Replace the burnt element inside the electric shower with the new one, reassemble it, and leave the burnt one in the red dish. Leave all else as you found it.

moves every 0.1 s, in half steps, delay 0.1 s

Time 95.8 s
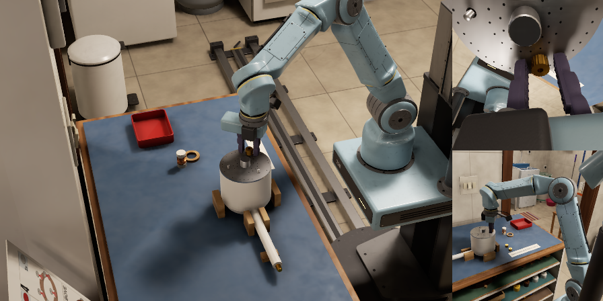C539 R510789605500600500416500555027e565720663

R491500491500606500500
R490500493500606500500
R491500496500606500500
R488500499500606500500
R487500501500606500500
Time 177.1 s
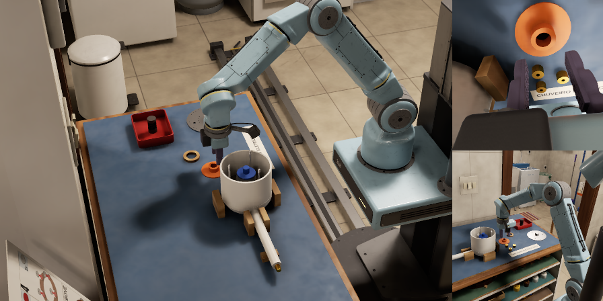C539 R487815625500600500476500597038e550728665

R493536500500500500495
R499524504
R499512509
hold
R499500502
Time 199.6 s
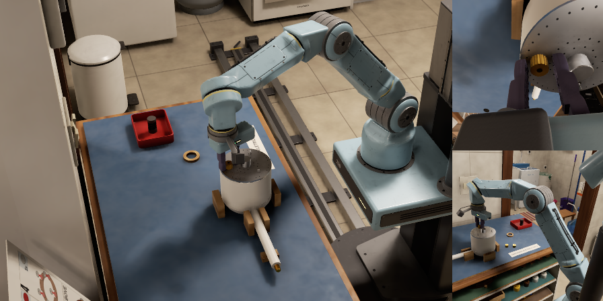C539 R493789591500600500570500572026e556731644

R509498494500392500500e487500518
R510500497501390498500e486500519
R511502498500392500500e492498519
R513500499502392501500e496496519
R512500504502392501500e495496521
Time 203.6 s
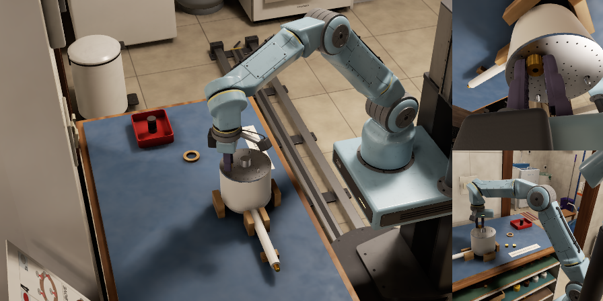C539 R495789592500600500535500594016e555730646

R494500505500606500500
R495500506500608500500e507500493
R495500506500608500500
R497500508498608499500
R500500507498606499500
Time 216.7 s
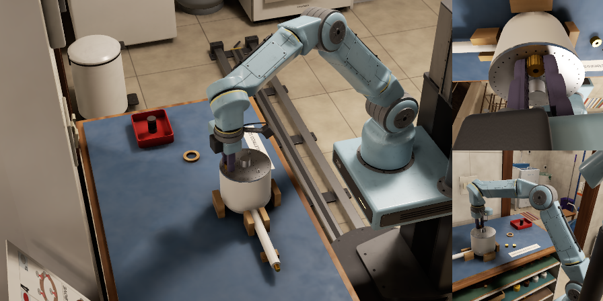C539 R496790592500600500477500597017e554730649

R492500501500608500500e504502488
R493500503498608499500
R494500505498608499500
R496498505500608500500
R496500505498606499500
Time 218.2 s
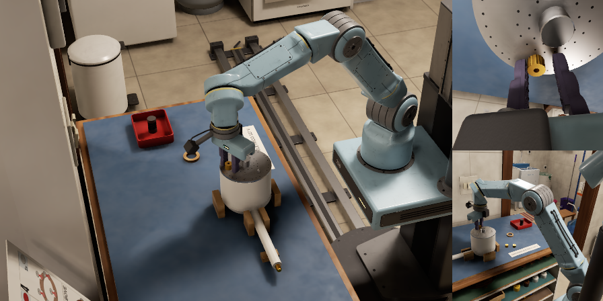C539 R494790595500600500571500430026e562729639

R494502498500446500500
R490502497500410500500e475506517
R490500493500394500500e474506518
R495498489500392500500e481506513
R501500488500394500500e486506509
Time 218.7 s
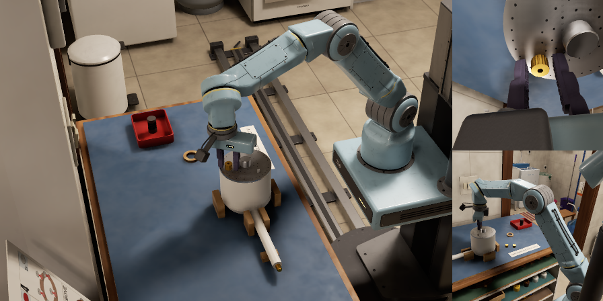C539 R492790594500600500599500490026e558730642

R503502490502394501500e486506509
R504500491502394501500
R507500490500394500500
R509500491500396500500
R509500494500394500500
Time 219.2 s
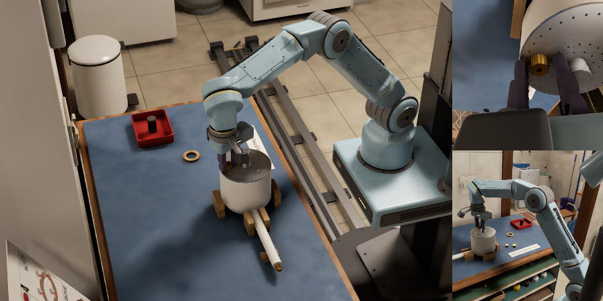C539 R493790591500600500562500578026e555731645

R511500495500392500500
R511500498500394500500
R512500501502394501500
R512500504502394501500
R511500505500396500500
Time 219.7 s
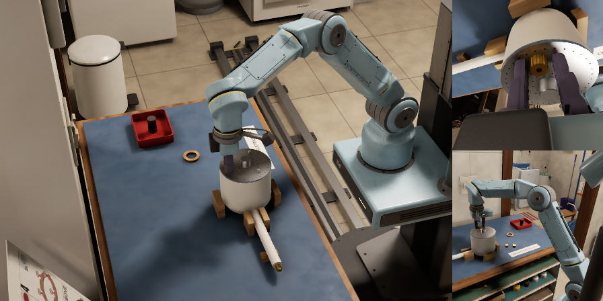C539 R496790591500600500467500594026e553730649

R510500507500392500500e490498527
R509500509500394500500
R505502511500396500500
R503500510500394500500
R501500513500396500500
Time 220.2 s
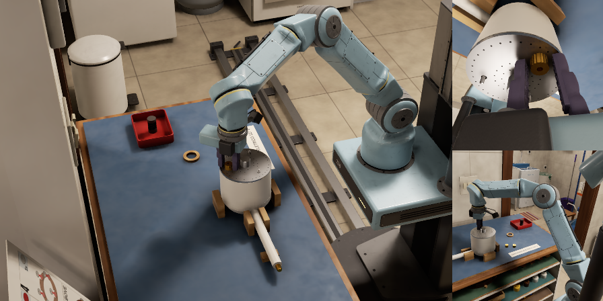C539 R498790593500600500403500523026e551730656

R499500512500398500500
R497500510499398502500
R494500508499400502500
R493500510500400500500
R493500507500398500500e478512516
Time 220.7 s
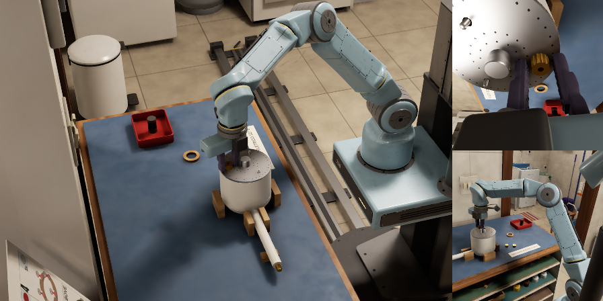C539 R497790596500600499426499433026e548731660

R490500503500398500500e475516514
R488500496500402500500
R492500494500420500474
R497500498500462500500
R500500500500490500500
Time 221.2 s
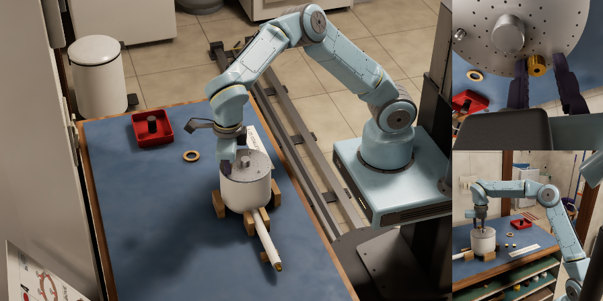C539 R495790596500600499500499400026e543734662

hold
hold
hold
hold
hold
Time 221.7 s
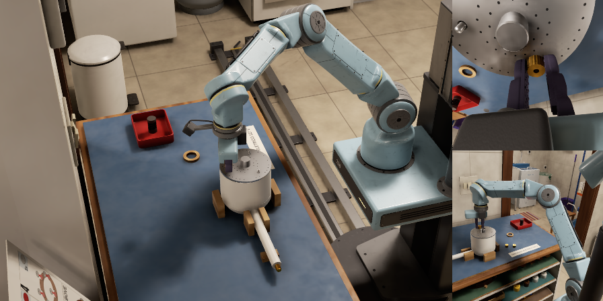C539 R495790596500600499501499400017e543734662

hold
hold
hold
hold
R503500500500540500500
R504500498500582500500
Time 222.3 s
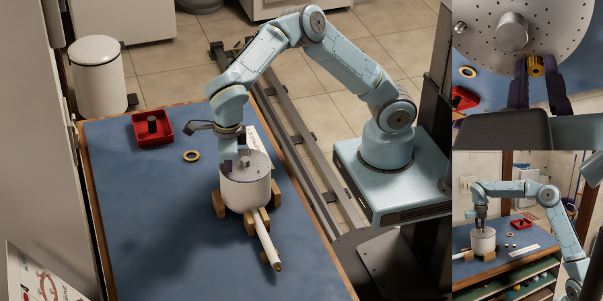C539 R495790596500600499489499401016e544734662

R505500496500598500500
R505500496500600500500
R505500496500604500500e513492489
R504500495500604500500
R502500494500602500500
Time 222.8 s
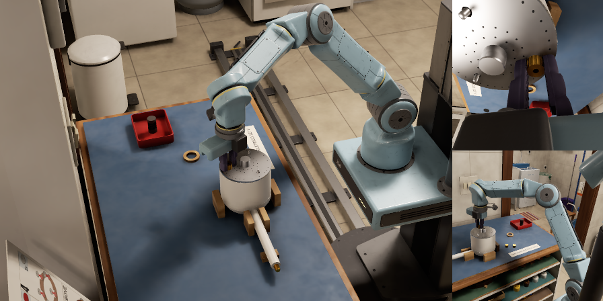C539 R497790594500600499412500452016e548731659

R502500494500602500500
R500500493500602500500
R499500494500602500500
R499500494500604500500
R496500495500602500500
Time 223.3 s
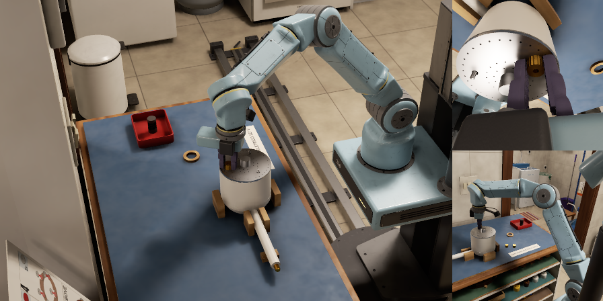C539 R497790593500600500410500545016e552730654

R496500495498606499500e503502485
R495500496498606499500
R494500498500608500500
R494500498501608498500
R493500500500606497500
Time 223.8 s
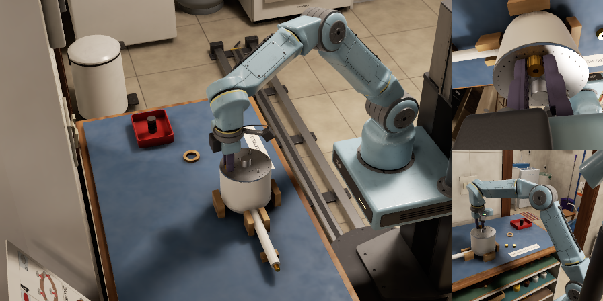C539 R495790592500600500489500599016e554730649

R494500501498608499500
R493500503498608499500
R495500504498608499500
R495500504498608499500
R496500505500608500500
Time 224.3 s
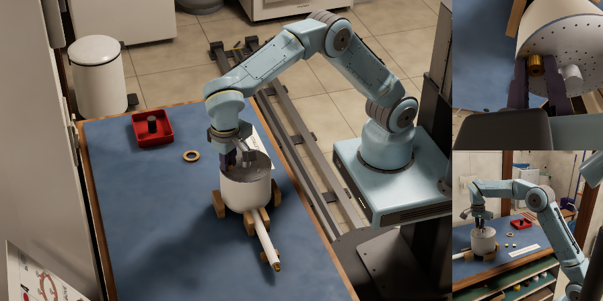C539 R494790592500600500579500561016e557730644

R498500506500608500500e507496493
R500500507498608499500
R500500507498606499500
R501500506500608500500
R503500507500600500500
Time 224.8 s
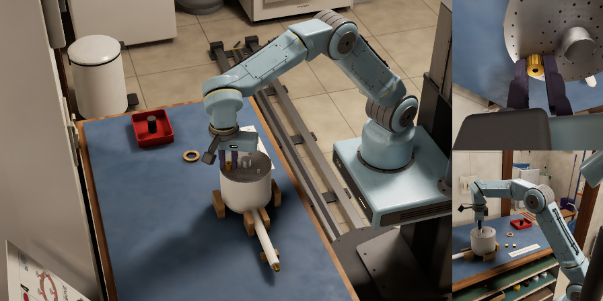C539 R493790594500600500594500465016e560729641

R502500504500564500500
hold
hold
hold
R500500500500502500510
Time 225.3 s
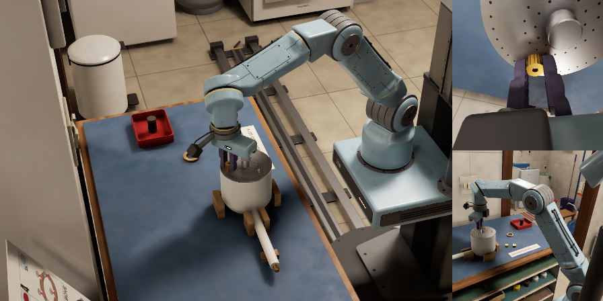C539 R494790595500600500581500441015e561729640

hold
hold
hold
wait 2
R496478502
R495460506500494500500
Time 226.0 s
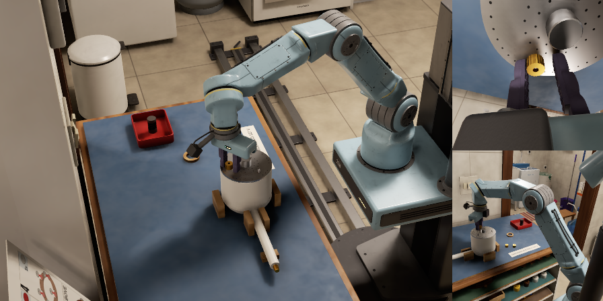C539 R494790595500600500580500441026e561729640

R502456524499462502500
R512468538500428500500
R516482546500408500500
R516494549500400500500
R518498550502400501500
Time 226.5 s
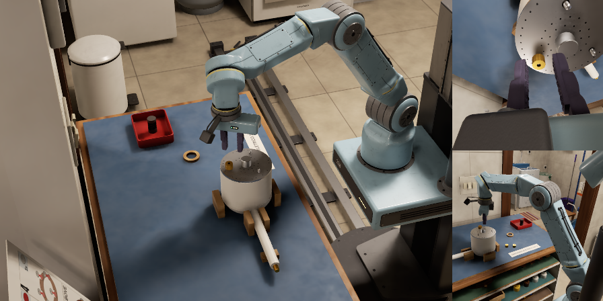C539 R496781603500600499600500492026e564723650

R518500550502398501500
R518502550500398500500
R516502549500402500500
R518504547502402501500
R519512546502400501500
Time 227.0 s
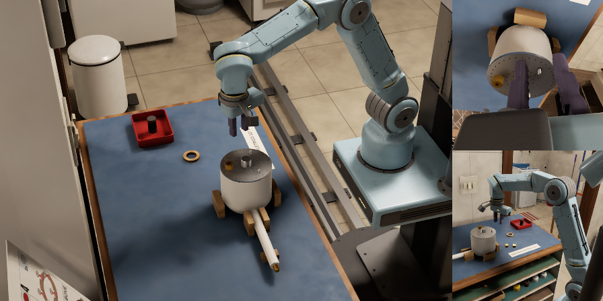C539 R500781617500600499565501576026e570717661

R517526544501402498500
R514558539501408498500
R509588529502422501500
R504604515502446501500e473512510
R501602506500470500500
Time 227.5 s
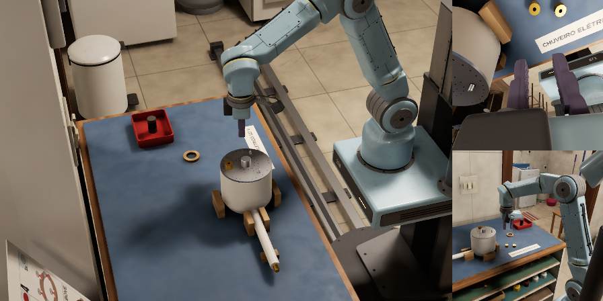C539 R504796627500600500488500599026e569717667

R500582500500484500500
R501554498500490500500
R500526500
hold
hold
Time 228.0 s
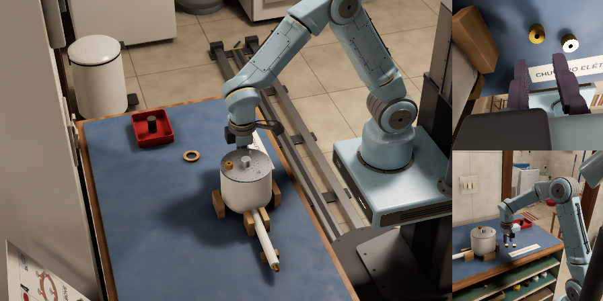C539 R504812627500600500476500597026e563720666

hold
R488518496
R476534492
R479542495
R493536500500500500496
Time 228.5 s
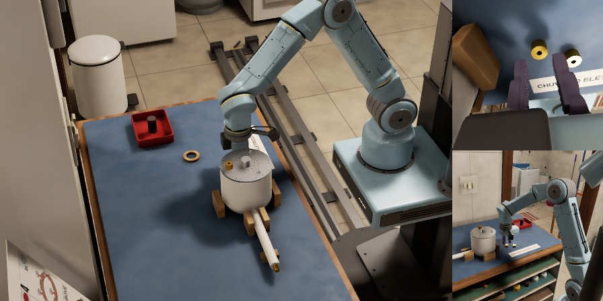C539 R501818626501600500476500597026e558723665

R498524503
R497514508
hold
R500500503
hold
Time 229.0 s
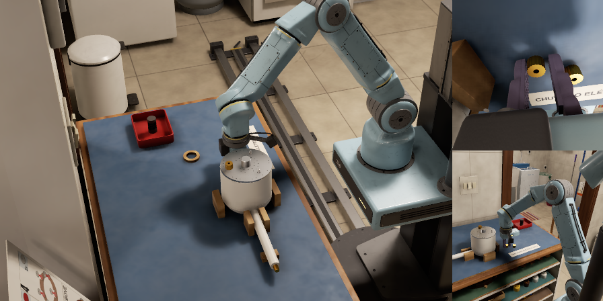C539 R500822627501600500476500597022e557724664

R500500500500500500478
R500500500
hold
hold
hold
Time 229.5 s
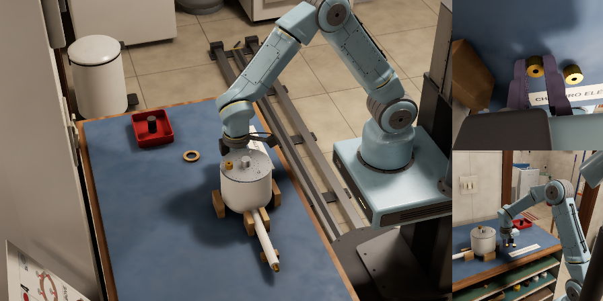C539 R500822627501600500476500597016e557724664

hold
hold
hold
R500470500500490500500
R500440500499474502500
R500420500499448502500
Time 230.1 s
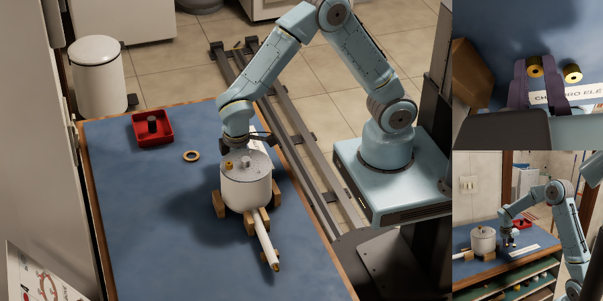C539 R500817627500600500471501596015e559722666

R500418500502426501500
R500416500503416500500
R502416501500414500500
R500418500500412500500
R504424491500410500500
